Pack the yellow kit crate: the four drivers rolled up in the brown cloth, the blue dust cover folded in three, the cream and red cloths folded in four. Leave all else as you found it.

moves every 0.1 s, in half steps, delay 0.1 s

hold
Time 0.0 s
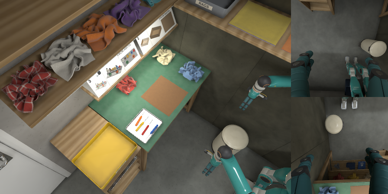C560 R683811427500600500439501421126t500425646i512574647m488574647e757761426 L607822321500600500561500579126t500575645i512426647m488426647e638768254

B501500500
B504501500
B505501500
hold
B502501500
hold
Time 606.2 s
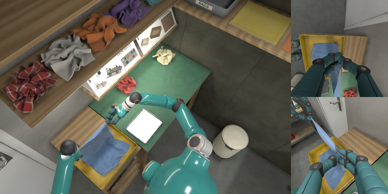C560 R451794376430562463467518593000t500496645i512506649m488500645e558791404 L409788323483598513423479560000t500506646i512499647m488498647e424741242

R517522487501500496500 L515522489498500499500
R517520487502500497500 L517520487
R517522487501500496500 L517522487
R517520487501498496500 L517522487
R517520487502498494500 L517522487
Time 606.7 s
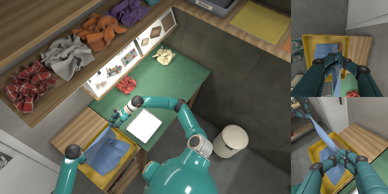C560 R455800373433565464468518593000t500496645i512506649m488500645e561793404 L414794320484598513423479560000t500506646i512499647m488498647e423743239

R517520487 L517520487
R517520487504498495500 L518520486
R517522487504498495500 L518522486
R517520487502498494500 L517522487
R518520486501498496500 L517520487
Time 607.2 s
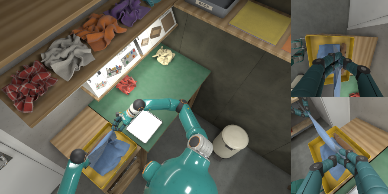C560 R460806369436569465467517593000t500496645i512506649m488500645e564794404 L419800316484598513423479560000t500506646i512499647m488498647e423746235

R518520486502498497500 L517520487
R517520487502498497500 L518520486
R517520487501498496500 L518520486
R518520486502498494500 L517520487
R518520486 L518522486e501500488
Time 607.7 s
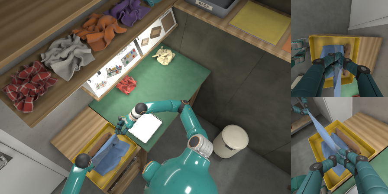C560 R464811366440572465466517593000t500496645i512506649m488500645e567795404 L423805313484598513423479560000t500506646i512499647m488498647e423747232

R517518487502498497500 L518520486
R517518487502498494500 L518518486
R518520486502498494500 L518522486
R518520486502498494500 L517520487500500497500
R519518487504498495500 L518520486
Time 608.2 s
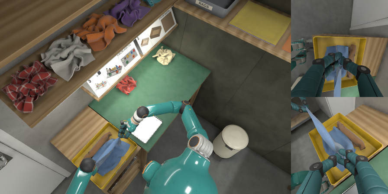C560 R469817362444575465466517592000t500496645i512506649m488500645e569797404 L428811309484598513423479560000t500506646i512499647m488498647e423749229

R519518487502498497500 L518520486498500499500
R518518486501498496500 L519520487498500499500
R518518486502498494500 L519518487
R517518487504498495500 L518518486498500499500
R518518486504498495500 L518520486
